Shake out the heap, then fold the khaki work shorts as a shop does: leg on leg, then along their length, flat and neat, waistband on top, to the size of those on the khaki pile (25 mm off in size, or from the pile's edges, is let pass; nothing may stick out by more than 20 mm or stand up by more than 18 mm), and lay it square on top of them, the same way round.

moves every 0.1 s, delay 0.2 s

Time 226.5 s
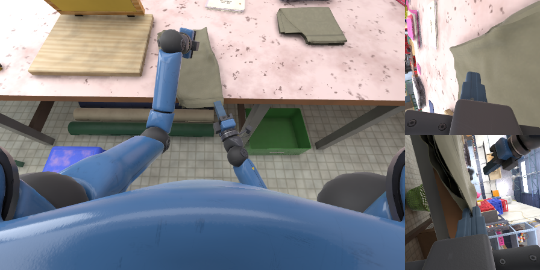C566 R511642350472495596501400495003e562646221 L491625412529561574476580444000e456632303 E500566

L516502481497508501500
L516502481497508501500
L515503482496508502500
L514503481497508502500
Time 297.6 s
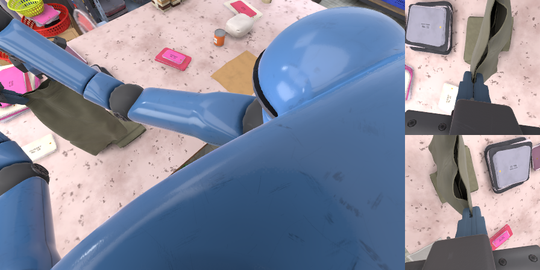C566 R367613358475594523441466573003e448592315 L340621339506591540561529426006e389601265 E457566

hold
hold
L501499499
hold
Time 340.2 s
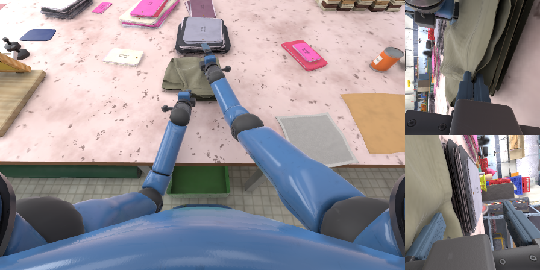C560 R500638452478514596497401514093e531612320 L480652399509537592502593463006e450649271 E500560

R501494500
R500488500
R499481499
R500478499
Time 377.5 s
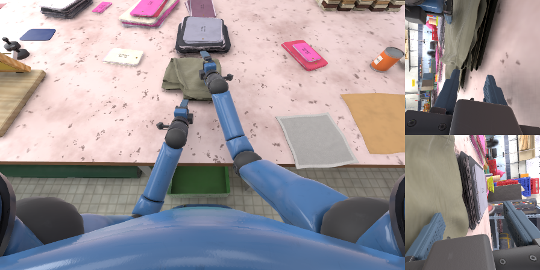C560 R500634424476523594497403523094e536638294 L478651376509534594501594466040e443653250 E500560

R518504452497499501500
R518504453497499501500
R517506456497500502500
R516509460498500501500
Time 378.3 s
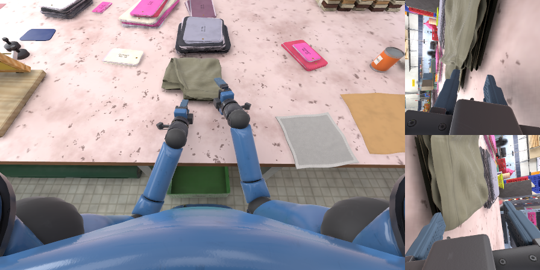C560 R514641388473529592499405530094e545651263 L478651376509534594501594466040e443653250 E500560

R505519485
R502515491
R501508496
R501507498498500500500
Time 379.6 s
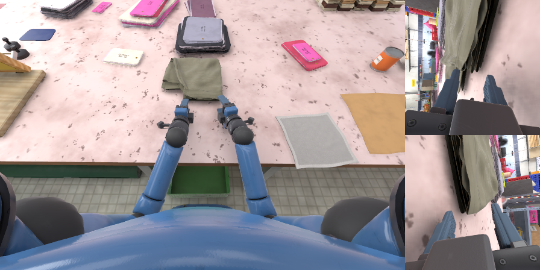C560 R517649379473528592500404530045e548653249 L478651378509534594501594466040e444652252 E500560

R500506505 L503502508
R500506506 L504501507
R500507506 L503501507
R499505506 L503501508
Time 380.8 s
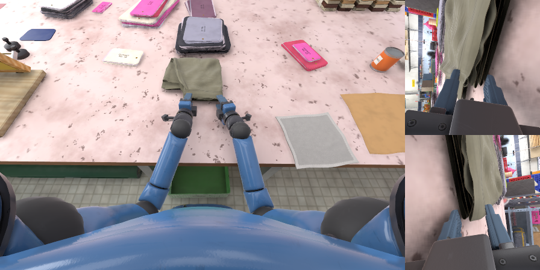C560 R517654387473529592500405530040e547652256 L482652388509534594501594466040e447651261 E500560

R498500507 L501500507
R499500507 L501500507
R499500506 L500499506
R499499505 L500499504
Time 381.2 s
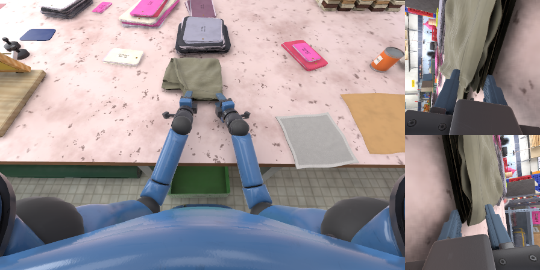C560 R516654390473529592500405530040e547652259 L482652392509534594501594466040e448651264 E500560

R499500503 L500500503
R499500501
hold
hold
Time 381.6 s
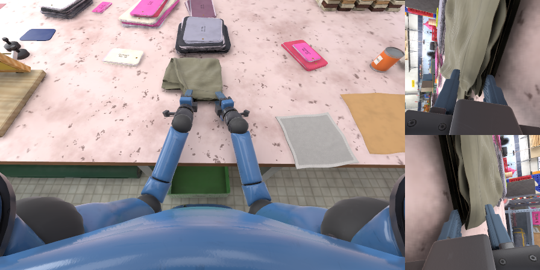C560 R515654392473529592500405530040e546651261 L482652393509534594501594466040e449650266 E500560

hold
hold
hold
L500499499
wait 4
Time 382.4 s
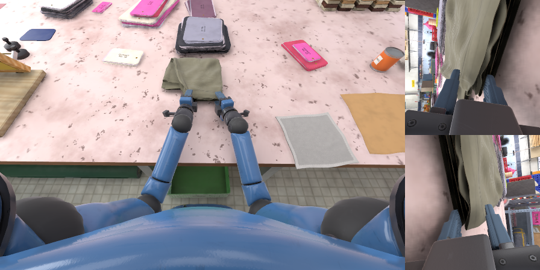C560 R515654392473529592500405530040e546651261 L482652393509534594501594466040e449650265 E500560

R500500501 L500499501
R500499502
R501498503 L499498501
R501498503 L499497502
R500497502 L500495502
R500496502 L500495501
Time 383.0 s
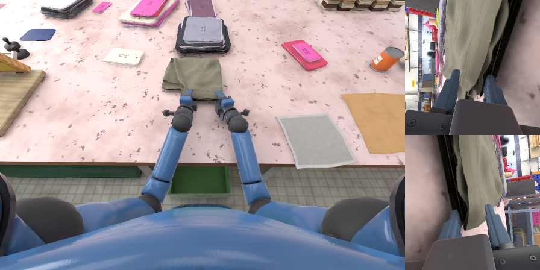C560 R516654393473529592500405530040e546651262 L482651394509534594501594466040e449650266 E500560

R500495501 L500495500
R500495501 L500494500
R500494500 L500494500
R500494500 L500495501
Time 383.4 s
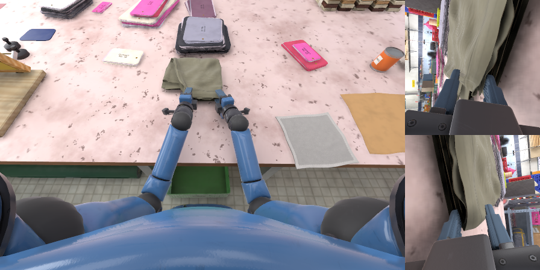C560 R516652394473529592500405530040e546651263 L482649394509534594501594466040e449650267 E500560

R500495500 L500496501
R500496501 L500497501
R500496501 L500498503
R500496500 L500499504
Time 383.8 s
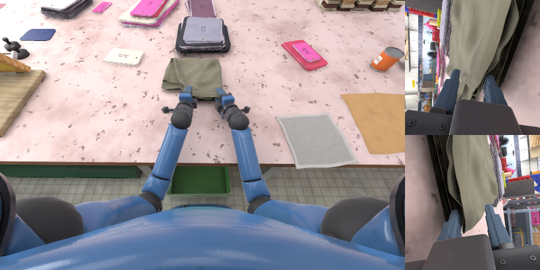C560 R516649394473529592500405530040e546651263 L482647394509534594501594466040e449650268 E500560

R500497500 L500499504
R500497501 L500500504
L500500504
L500500503
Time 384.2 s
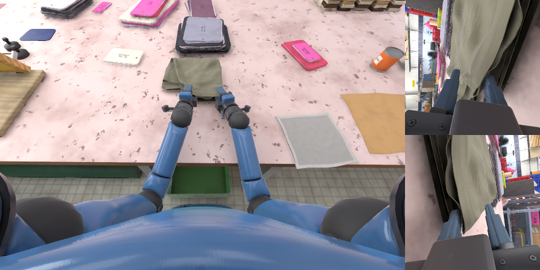C560 R516648394473529592500405530040e546651264 L482647396509534594501594466040e450649269 E500560

R500499500
hold
hold
hold
R500499502 L500499500
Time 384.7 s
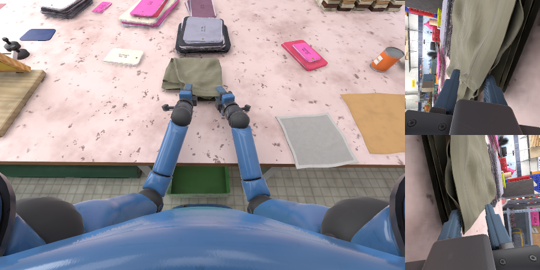C560 R516648394473529592500405530040e546651264 L482647397509534594501594466040e450649270 E500560

R500498503
R500498504 L500498500
R500499504
R500499504
R500499504 L500499500
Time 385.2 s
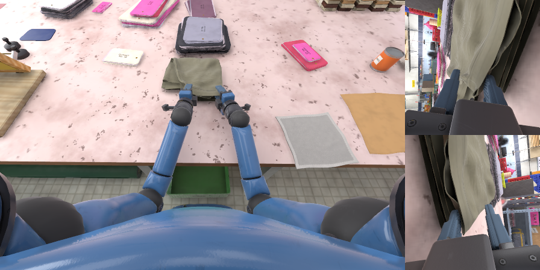C560 R516647396473529592500405530040e545650266 L482646397509534594501594466040e450649270 E500560

hold
hold
hold
R500500500500500500478 L500500499500500500478
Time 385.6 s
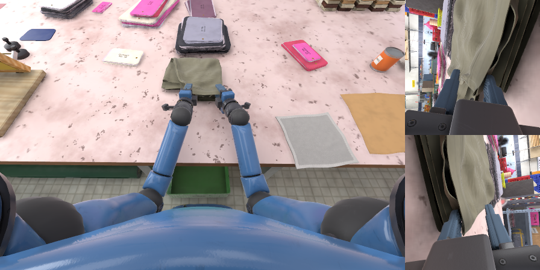C560 R516647397473529592500405530040e545650267 L482646397509534594501594466040e450649270 E500560

hold
R500501500 L500501500
L500501500
R500501500 L500501500
R500501500
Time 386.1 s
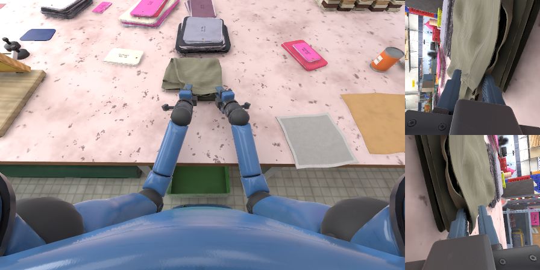C560 R516647397473529592500405530018e545650267 L482646397509534594501594466022e450649270 E500560

hold
L500500500
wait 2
R500499500499500500508 L500499500498500500510
R501498500498500500500 L500499500496500500500
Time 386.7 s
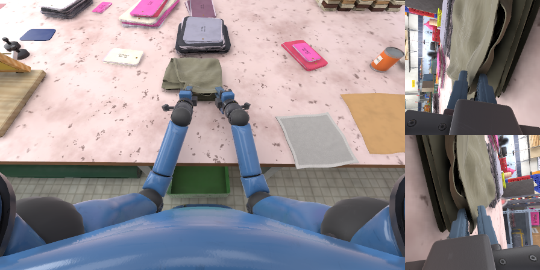C560 R516648397473529592500405530018e545650267 L482647397509534594501594466018e450649270 E500560

R501497500496500500500 L500498501494500500500
R501498501495500500500 L500498501492500500500
R500498501494500500500 L500499501490500500500
R500499501492500500500 L500499502488500500500
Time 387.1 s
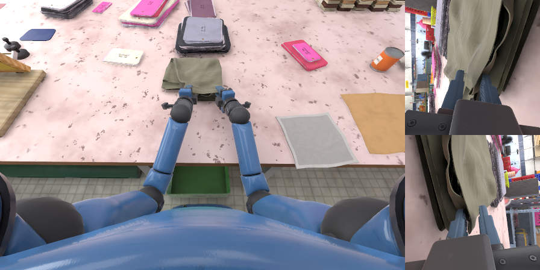C560 R516647397473534590500406535026e545650269 L482646397509542590501591457028e451648273 E500560

R500499501492500500500 L500500502487500500500
R500500501492500499500 L500500501488500500500
R500500501492500499500 L500501501488500500500
R500500501492500500500 L499501501488499500500
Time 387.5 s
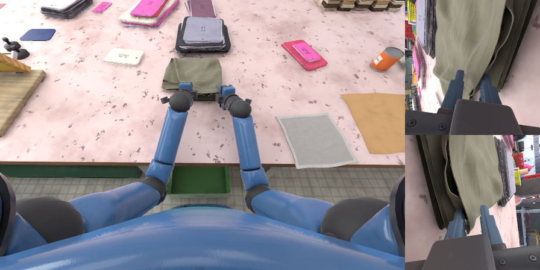C560 R516647397473543586500410544026e545649272 L482646398509556582501582443028e453646279 E500560

R500501500493500500500 L500502501489500500500
R500501500494500500500 L500503501490500500500
R500501500495500500500 L500502501493500500500
R500500501497500500500 L500501500495500500500
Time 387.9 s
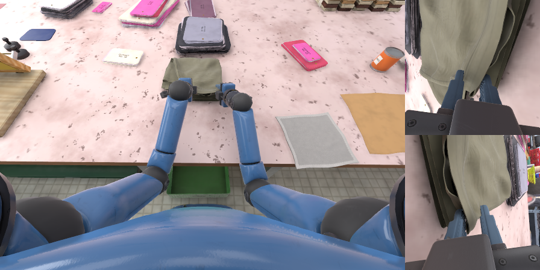C560 R516647398473553580500417555026e544647278 L482647398509571570501570429028e455641289 E500560

R500500500498500500500
hold
hold
hold
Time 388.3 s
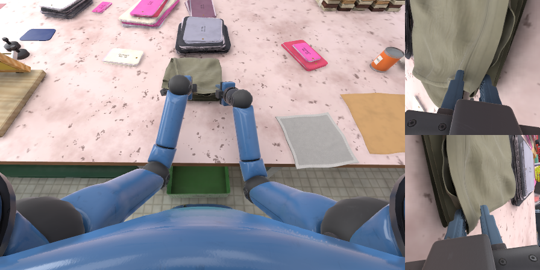C560 R516647398473556578500419558026e544646279 L482648398508574567501567426028e455640291 E500560

R500500500500500500474 L500500500500500500472
hold
hold
hold
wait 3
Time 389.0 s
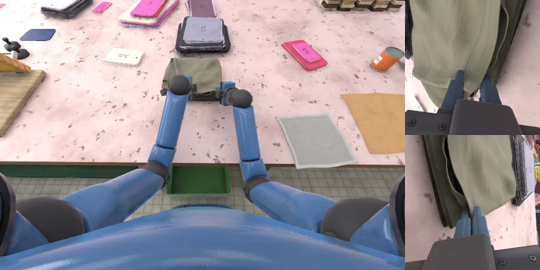C560 R516647398473556578500419558003e544646279 L482648398508574567501567426028e455640291 E500560

hold
hold
hold
hold
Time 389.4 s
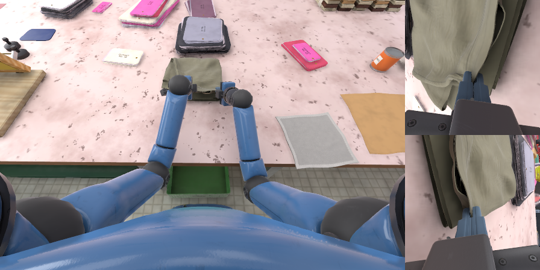C560 R516647398473556578500419558003e544646279 L482648398508574567501567426005e455640291 E500560

hold
R500502499 L500502499
R500506498 L500506497
R500507497 L500506496
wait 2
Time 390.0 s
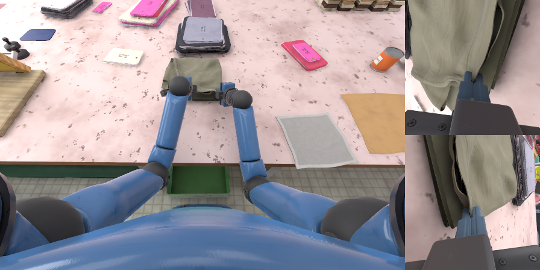C560 R516649397473556578500419558003e544646278 L482649397508574567501567426005e455641290 E500560

hold
hold
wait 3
R500497499499500500500 L500497498502500500500
R500493498498500499500 L501493495504500499500
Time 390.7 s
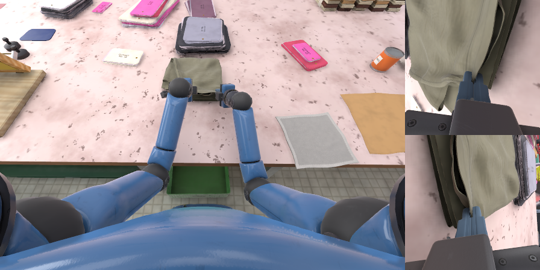C560 R516650397473556578500419558003e544646278 L482650397508574567501567426005e455641289 E500560

R500488497496500499500 L501488494506500499500
R500483497495500499500 L501483494507500499500
R500478499496500499500 L501478498
R500475503496500499500 L501474502
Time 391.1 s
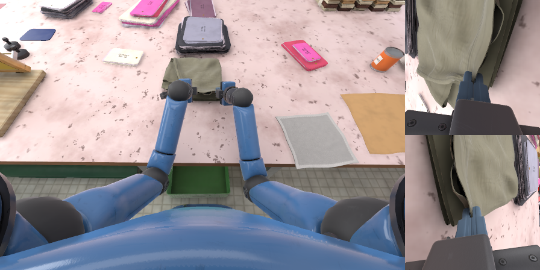C560 R516645396474560575499422562003e543645281 L482645395510568573502573431005e454643286 E500560

R501472507496500500500 L501471506498500500500
R501471509497500500500 L501471509
R501471510498500500500 L501471511497500499500
R501472511498501500500 L501472511
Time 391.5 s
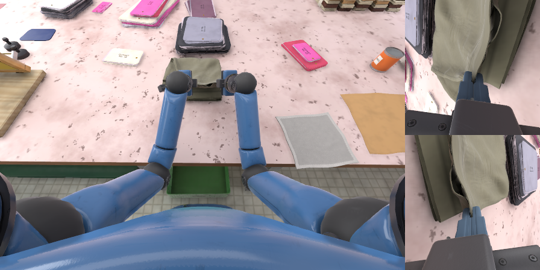C560 R516633398474564572499425566003e542640291 L483632397510569572502572431005e457638293 E500560

R501473512497501500500 L501472512498500500500
R501473513 L501473514498501500500
R502474515498501500500 L501474516498501500500
R502475516498501500500 L501475517498501500500
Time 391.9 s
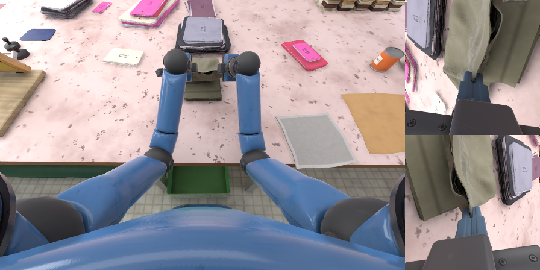C560 R517621404475567570499427569003e541632302 L483620403510571569501569428005e459630304 E500560

R501477517498501499500 L502476518
R501479519 L502478519499501500500
R501480521500501500500 L501481521
R501482522501501501500 L501482523501501499500
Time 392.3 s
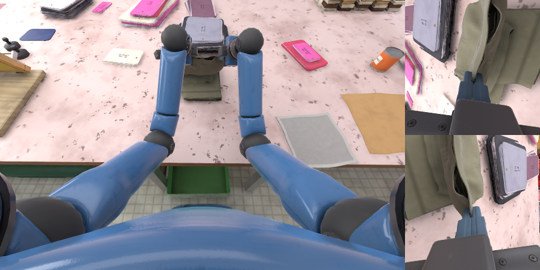C560 R518611412476569568500429571003e540623312 L484610411511573567500567426005e461620314 E500560

R501486521502501500500 L501485523502501499500
R501489519502501500500 L501488520502501500500
R501491515502501500500 L501491516502500500500
R501493511 L501494511502500500500
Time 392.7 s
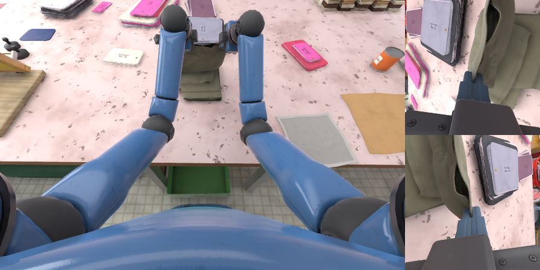C560 R518604421477568570501428570003e540615318 L485604421512572568499568427005e461611321 E500560

L501496505
R500499501 L500498501
hold
hold
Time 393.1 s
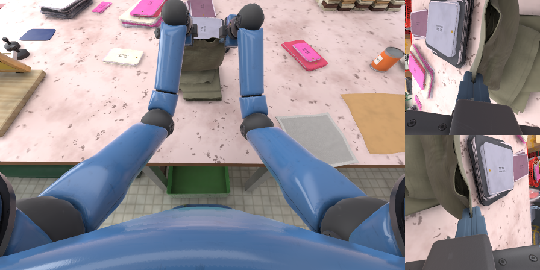C560 R518603424478567571501427569003e539612320 L485602424512571569499570428005e461609322 E500560

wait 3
R500498499
R500496499 L500496499
R500493500e500494501 L500492499e500494501
R500489500e500490500 L500489500e500489500
R500486499e500486499 L500486500e500486500
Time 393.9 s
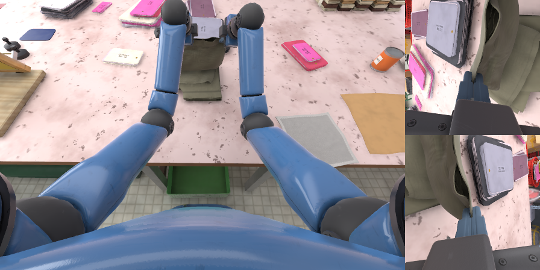C560 R518602425478567571501427569003e539612320 L485602424512571569499569428005e461608322 E500560

R500483499e500484499 L500482499e500483500
R500479499e500481500 L500479499e500480500
R500476499e500478501 L500476499e500478501
R500474499e500477502 L500473499e500476502
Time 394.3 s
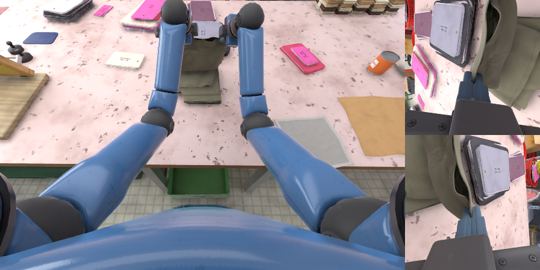C560 R518602425478567571501427569003e539612320 L485602424512571569499570428005e461608322 E500560

R500476499e500478501 L500476499e500478501
R500478500e500479500 L500479499e500479500
R500478500e500479500 L500478499e500479500
R500478499e500479500 L500477500e500479501
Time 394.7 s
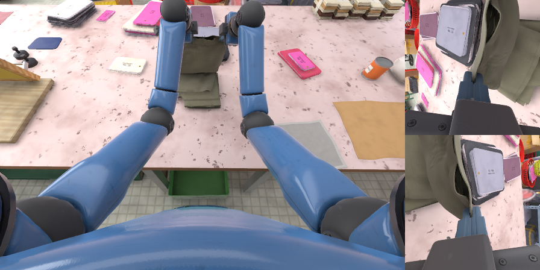C560 R518601425478567571501427569003e539611321 L485601424512571569499569428005e461608323 E500560

R500480499e500481500 L500480500e500480500
R500480500e500481500 L500480499e500481500
R500480500e500481500 L500480499e500481500
R500480499e500481500 L500481499e500481500
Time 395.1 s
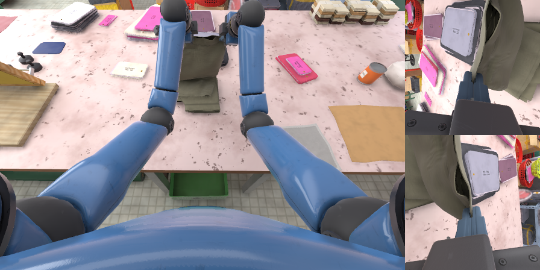C560 R518601425478567571501427569003e539611321 L485600424512571569499570428005e461607323 E500560

R500481499e500481499 L500481499e500481499
R500479499e500480500 L501479499e500479500
R500479499e500480500 L501478499e500479500
R501478499e500479500 L500478499e500479501
